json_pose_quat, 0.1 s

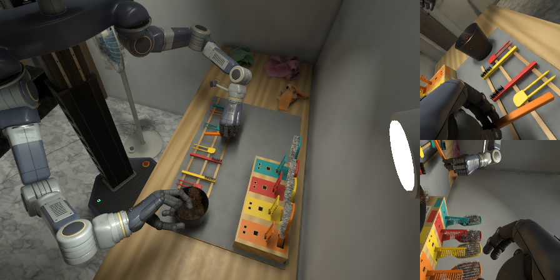R 624 -95 252, 72 51 -47, -37 86 35, 34, tips 15 22 124, 23 71 125, 6 71 125, -10 41 66, -21 39 60. L 457 306 99, 10 -2 -99, -35 94 -5, 6, tips 15 -36 125, 22 -58 125, 4 -57 125, -10 -40 67, -21 -39 60. Base. Camera 815 -242 850, -40 49 -78, 75 66 4
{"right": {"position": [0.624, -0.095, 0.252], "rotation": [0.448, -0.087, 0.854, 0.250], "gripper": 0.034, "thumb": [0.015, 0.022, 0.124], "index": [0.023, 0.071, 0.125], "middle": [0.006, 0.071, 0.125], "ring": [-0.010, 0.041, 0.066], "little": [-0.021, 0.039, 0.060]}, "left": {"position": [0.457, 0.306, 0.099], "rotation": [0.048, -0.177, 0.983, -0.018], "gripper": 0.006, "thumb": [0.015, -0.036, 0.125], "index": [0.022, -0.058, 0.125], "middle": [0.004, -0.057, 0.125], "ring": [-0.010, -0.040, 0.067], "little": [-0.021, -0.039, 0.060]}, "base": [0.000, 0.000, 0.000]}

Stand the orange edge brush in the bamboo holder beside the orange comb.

{"right": {"position": [0.625, -0.095, 0.252], "rotation": [0.448, -0.087, 0.854, 0.251], "ring": [-0.010, 0.041, 0.065]}, "left": {"position": [0.498, 0.271, 0.129], "rotation": [0.152, -0.159, 0.975, 0.019], "gripper": 0.000, "thumb": [0.014, -0.049, 0.121], "index": [0.021, -0.052, 0.123], "middle": [0.005, -0.051, 0.122], "ring": [-0.010, -0.040, 0.066]}}
